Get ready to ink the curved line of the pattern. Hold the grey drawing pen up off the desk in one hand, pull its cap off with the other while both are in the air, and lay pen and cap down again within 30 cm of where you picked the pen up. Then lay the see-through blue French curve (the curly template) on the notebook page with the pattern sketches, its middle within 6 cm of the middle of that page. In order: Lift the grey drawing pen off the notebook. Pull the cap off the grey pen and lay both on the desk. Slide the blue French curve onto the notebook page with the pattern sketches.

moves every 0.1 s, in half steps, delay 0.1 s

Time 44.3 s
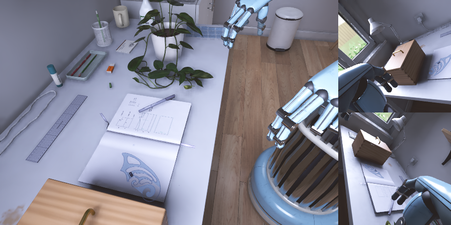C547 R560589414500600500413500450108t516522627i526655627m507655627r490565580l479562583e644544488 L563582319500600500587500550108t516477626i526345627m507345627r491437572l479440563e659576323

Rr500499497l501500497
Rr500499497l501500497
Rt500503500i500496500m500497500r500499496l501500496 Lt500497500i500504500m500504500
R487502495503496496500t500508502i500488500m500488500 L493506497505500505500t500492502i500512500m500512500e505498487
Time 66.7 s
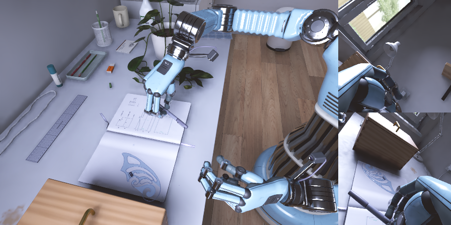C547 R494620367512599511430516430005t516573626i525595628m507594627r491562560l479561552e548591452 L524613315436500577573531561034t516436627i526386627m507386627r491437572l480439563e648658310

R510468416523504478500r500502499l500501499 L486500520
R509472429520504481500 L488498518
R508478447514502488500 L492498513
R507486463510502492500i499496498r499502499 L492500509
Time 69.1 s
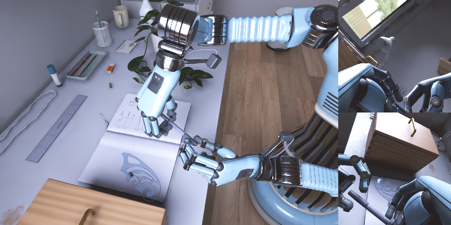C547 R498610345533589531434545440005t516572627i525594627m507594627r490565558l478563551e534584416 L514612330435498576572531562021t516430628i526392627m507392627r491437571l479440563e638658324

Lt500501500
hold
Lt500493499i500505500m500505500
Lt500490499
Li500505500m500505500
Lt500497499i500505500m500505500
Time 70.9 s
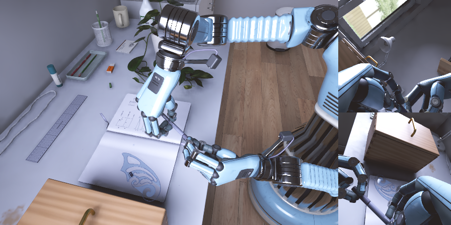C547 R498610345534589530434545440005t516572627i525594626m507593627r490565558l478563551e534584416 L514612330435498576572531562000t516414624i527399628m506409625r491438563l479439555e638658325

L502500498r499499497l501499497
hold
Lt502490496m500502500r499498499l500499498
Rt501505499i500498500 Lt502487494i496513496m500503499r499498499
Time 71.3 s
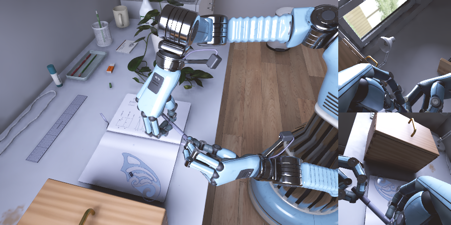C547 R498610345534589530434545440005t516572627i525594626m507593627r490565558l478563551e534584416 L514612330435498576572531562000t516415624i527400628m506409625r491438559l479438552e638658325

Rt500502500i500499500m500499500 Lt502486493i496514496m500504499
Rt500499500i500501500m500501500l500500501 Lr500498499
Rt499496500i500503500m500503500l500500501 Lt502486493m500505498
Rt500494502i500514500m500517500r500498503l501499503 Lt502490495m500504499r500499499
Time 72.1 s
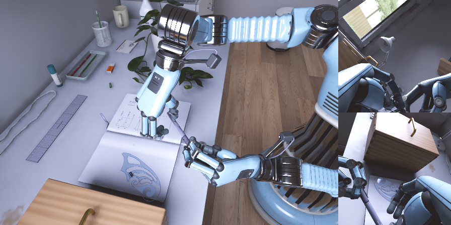C547 R498610345534589531434545440030t516564628i525610627m507611627r490563565l479562557e534584416 L514612330435498576572531562000t516410622i526408626m506408626r490435557l478438551e638658324

Rt501503498r500499504l501500502 Lt501491495i498507498m500507498
Rr500500503 Lm500508498
Rt500501499l501500502 Lt501491495i497508498
Rr500501502l501500502 Lt501490495
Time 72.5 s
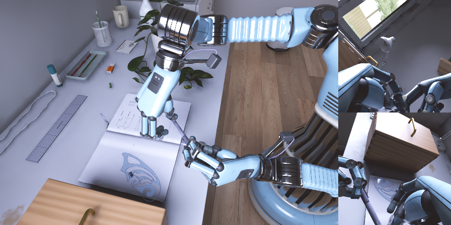C547 R498610345534589531434545440028t516567627i525611627m507611627r491562570l479561560e534584416 L514612330435498576572531562000t517409622i526408627m506408626r490435557l478438551e638658324

Li497508497
R502500500
R505500505502508500500l501499501 Lt501489494i497509496m500509497
R508502510502516500500
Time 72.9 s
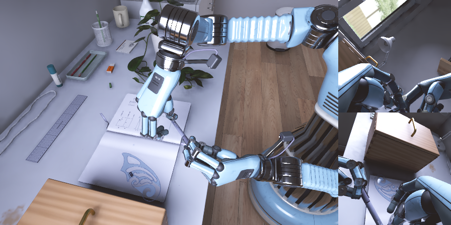C547 R498610345534589530434545441028t516567626i525611627m507611627r491563572l479561562e534584416 L514612330435498576572531562000t517409622i526408627m506408626r490435557l478438551e638658324

R507500507500512500500
R504500503500504500500 Li497510496m498510497
hold
hold
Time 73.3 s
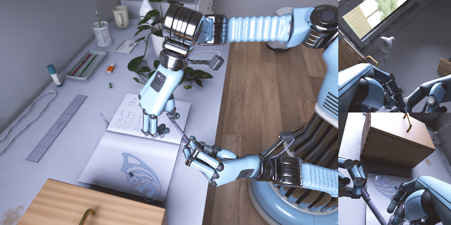C547 R499611346536589528429546446028t516567626i525611627m507611627r491563572l480561562e534584418 L514612330435498576572531562000t517409622i526409627m506408626r490435557l478438551e638658324

hold
hold
Lt502489494
R502498498
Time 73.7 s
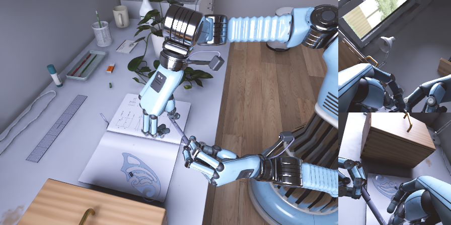C547 R499611346536589529430546446028t516567626i525611627m507611627r491563572l480561562e534584418 L514612330435498576572531562000t516409622i526410627m505409626r490435557l478438551e638658324

hold
hold
hold
R502500502496506497500
R503502505493514495500
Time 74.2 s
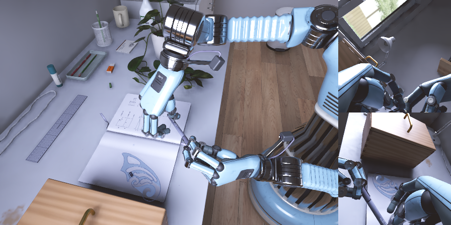C547 R499611346536589529430546446028t516567626i525611627m507611627r491563572l480561562e534584417 L514612330435498576572531562000t516409622i526410627m505409626r490435557l478438551e638658324

R504504509489518492500
R506506509487518492500
R507510507488520490500
R507512505488520490500
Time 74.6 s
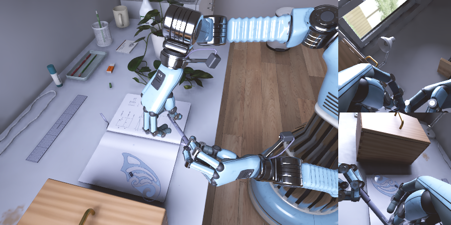C547 R501612347543589517426546451028t516567626i525611627m507611627r491563572l480561562e535587421 L514612330435498576572531562000t516409622i526410627m505409626r490435557l478438551e638658324

R506510503489516492500
R504508503493512495500
R502504500496508497500
hold
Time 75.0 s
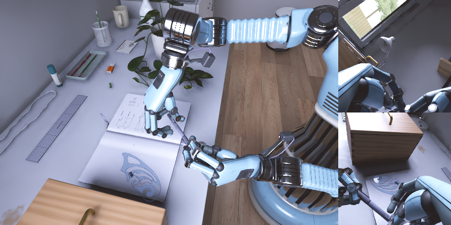C547 R502614347550586504423547457028t516567626i525611627m507611627r491563572l480561562e536590424 L514612330435498576572531562000t516409622i526410627m505409626r490435557l478438551e638658324

R502500500
hold
Rt500503502i500495501m499495501
Rt500505500
Rt500506499i500495500m500495500
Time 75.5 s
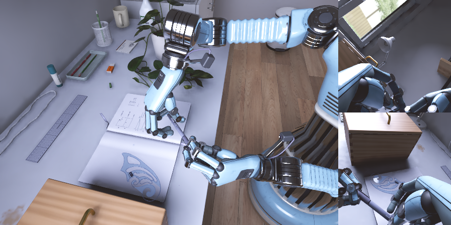C547 R502614347551586503422547458026t516568627i525610627m507610627r491563572l480561562e536590425 L514612330435498576572531562000t516409622i526410627m505409626r490435557l478438551e638658324

Ri500495500m500495500
Ri500495500m500495500
Ri500495500m500495500
Ri500495500m500495500
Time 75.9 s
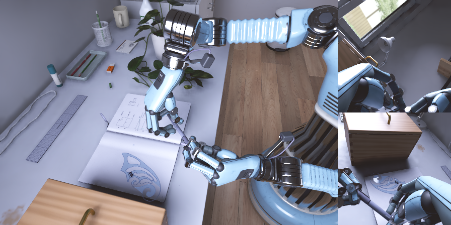C547 R502614347551586503422547458012t516574627i525603628m507603627r491563572l480561562e536590425 L514612330435498576572531562000t516409622i526410627m505409626r490435557l478438551e638658324

Rt500505500i500495500m500495500
Rt500505500i500495500m500495500
Rt500502500i500500499m500499500
Rt500499498m500501499r500500499
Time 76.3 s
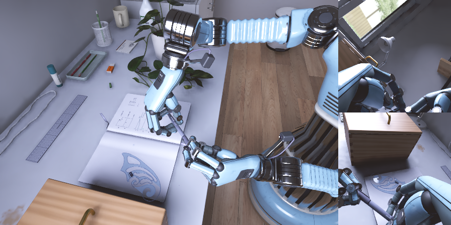C547 R502614347551586503422547458006t516576627i526598628m507598628r491563572l480561562e536590425 L514612330435498576572531562000t516409622i526410627m505409626r490435557l478438551e638658324

Rt500501498i499500499m500500499r500500496l500500497
Rt500502498i499498500m500498499l501500496
Rr500500496
Rt500504499i500496499m500497499r500500496l501500497
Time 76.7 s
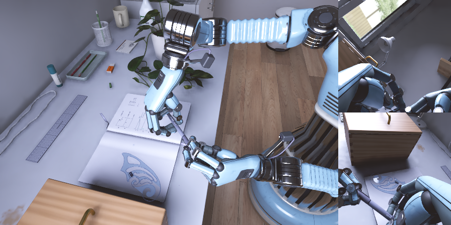C547 R502614347551586503422547458007t516576625i525599627m507599627r491562569l479561560e536590425 L514612330435498576572531562000t516409622i526410627m505409626r490435557l478438551e638658324

Rr499500496l501500497
Rr499500496l500500497
Rm499497499r499500496l500500497
Rr500500496l500500497
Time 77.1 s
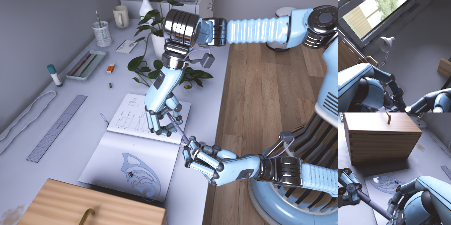C547 R502614347551586503422547458005t516576626i526598627m507598627r491562565l479561556e536590425 L514612330435498576572531562000t516409622i526410627m505409626r490435557l478438551e638658324

Rr500500496l500500497
Rr500501497l500501497
hold
hold
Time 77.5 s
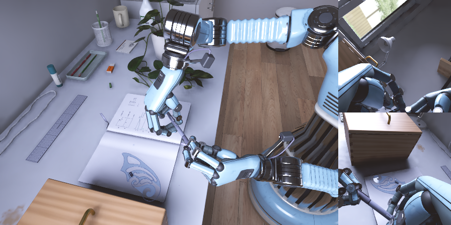C547 R502614347551586503422547458005t516576626i526598627m506597627r491562560l478562552e536590425 L514612330435498576572531562000t516409622i526410627m505409626r490435557l478438551e638658324

Rt501507498i499495499m500495499r499502499l501500500
Rt501512496i498492498m500492498
Rt501513495i498491498m500492497r499502499
Rt501512495m500493497
Rt501508497m500496498r500501499l500500499 Lt500507503i500497500m502498501r500501505l502501504
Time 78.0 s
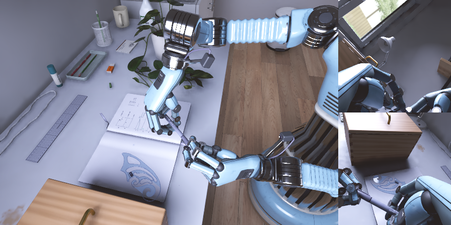C547 R502614347551586503422547458000t517583624i525593626m506592625r490564559l478562552e536590425 L514612330435498576572531562000t516409622i526410627m505409626r490435557l478438551e638658324

Ri499495498 Lr500502508l502501507
Rm499496499 Lr500501510l502501508
Lt501487493i497511496m499511496r500500503l501500502
Rt500491502i501500501m500502502r500499514l502498512 Lr500500497l501499497
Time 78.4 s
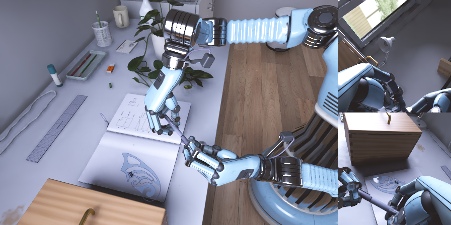C547 R502614347551586503422547458000t517584624i525593626m507592625r490564558l478562551e536590425 L514612330435498576572531562000t517411623i526407628m507406627r491437565l479439557e638658324

Rt500491503 Lr500500496l501500497
Lt500507503i499497500m501499501r499500497l500500497
Lr499500502l501500502
Lr500500505l501500504
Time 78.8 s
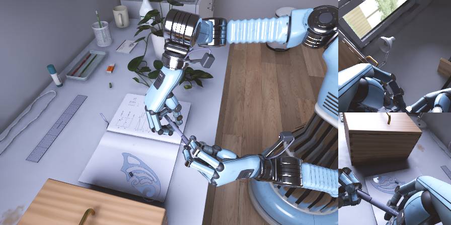C547 R502614347551586503422547458000t517576626i526593627m507593627r491563571l479560562e536590425 L514612330435498576572531562000t517410622i526409628m506408627r491437563l479439555e638658324

Lt499506502i500499500m500499500r500500507l501500506
Ri499498500m500498500r500500499l501501499 Lt499506501r500500505
Rt500506498i498495499m500495498r500499496l501500497 Lr500500503l501500503
Rt500499499i500501500m500500501r499500500l501500500 Lt499504501m499500500r500500499l501500499
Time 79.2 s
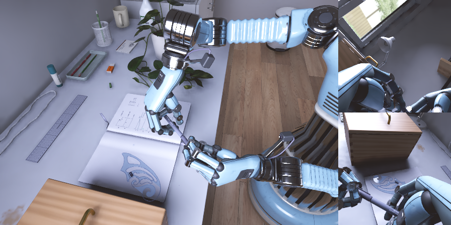C547 R502614347551586503422547458001t516575627i526592627m507593627r491563572l479560563e536590425 L514612330435498576572531562000t517412623i526406628m507406628r491437569l479439561e638658324

Rt500499500m500502501r500500501 Lr500500497l501500497
Ri501503501 Li500501500m500501500r499500496
Lr499500497l501500497
Lr499500498
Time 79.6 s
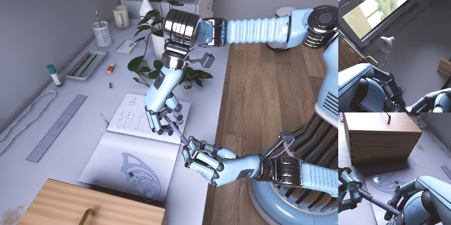C547 R502614347551586503422547458001t516575626i525593627m507593627r491563571l480560563e536590425 L514612330435498576572531562000t516415624i526406628m506406628r491437567l479439559e638658324

Lt499500500i500501499m500501499r500500498
Rt500498500i500499499m500499499 Ll501500499
Rt500503498i499495498m500496498r500500497l500501497 Li499501499
Rt501509496i498492497m499493496r500499496l501500496
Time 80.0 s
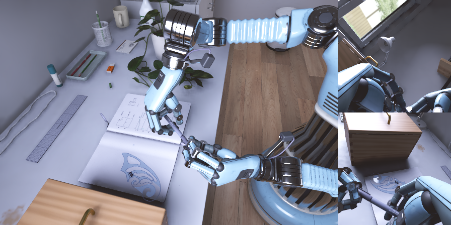C547 R502614347551586503422547458002t516575626i526593627m507593627r491563571l480560563e536590425 L514612330435498576572531562000t515415624i527407628m506406628r491437565l479439557e638658324

Rt501511495i498493498m499493497
Rt500500502i501504502m500504502r500500503l501500503
hold
hold
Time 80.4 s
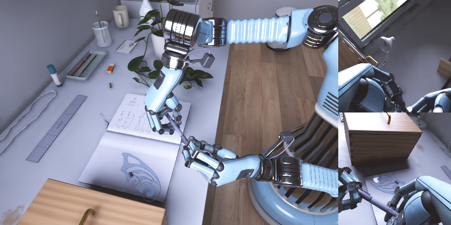C547 R502614347551586503422547458000t516579625i525590626m506589625r491562569l480560560e536590425 L514612330435498576572531562000t515415624i526407628m506406628r491437565l479439557e638658324

Rt500498500i500501500 Li499502500
Rt500504499
Rt500509497i499496499m500497499r500500497l500500498 Li500502499
Rt501515494i498493497m500494497r500499496l501500496 Lt500499500i500501499
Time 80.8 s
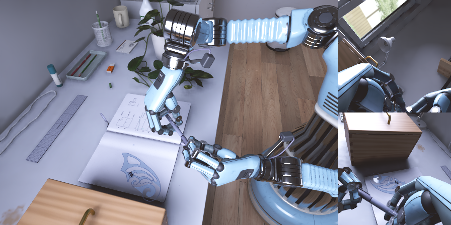C547 R502614347551586503422547458000t516578627i525593627m506593627r491563572l480561563e536590425 L514612330435498576572531562000t515415624i525407628m506406628r491437565l479439557e638658324

Rt501515494i498492497m500492497
Rr499500496l501500496
Rr499500496l501500497
R500502500t500499501i500502501m499502501r500500496l500500497
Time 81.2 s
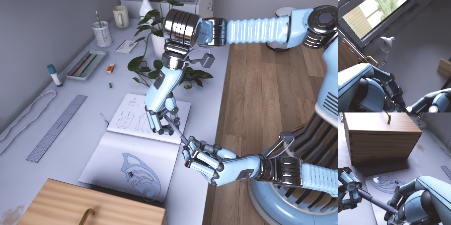C547 R502614347551586503422547458000t516585625i525591627m507591626r491562568l480561559e536590425 L514612330435498576572531562000t515415624i526407628m506406628r491437565l479439557e638658324

R500506500t500499500r500501498
R502506500r500501502l500500502
Rt502516492i498491496m499491496r499501501l501500501
R500500500t502516493r499501497l501501498
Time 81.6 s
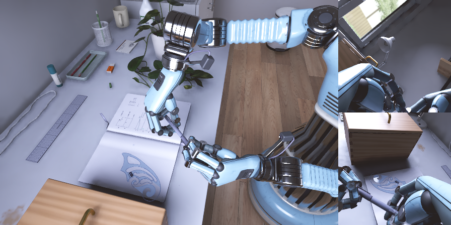C547 R502615347551586503422547458000t516583625i526594628m506593627r491563565l479561557e536591425 L514612330435498576572531562000t515415624i526407628m506406628r491437565l479439557e638658324

Rr500500496
Ri497489497m499489497r500500496l501500497
R502498500t501512494r500500496l500500497
Rt501510495i496490497m501492497l500500497 Lt500501500
